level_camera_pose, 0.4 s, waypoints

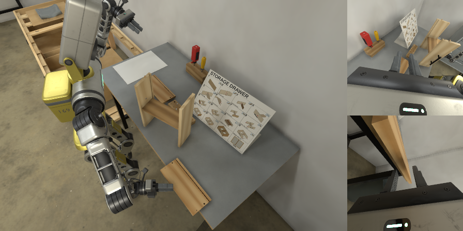R -15 992 288, 100 0 0, 0 -100 0, 40. L -198 590 1044, 77 46 -44, -50 0 -87, 20. Base. Camera 1001, 0 80 60, 100 0 0
R496748322600500500500400500040 L451647511577546456450500413020 B500500500

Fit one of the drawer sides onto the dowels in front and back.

R504748321600500499500400500040
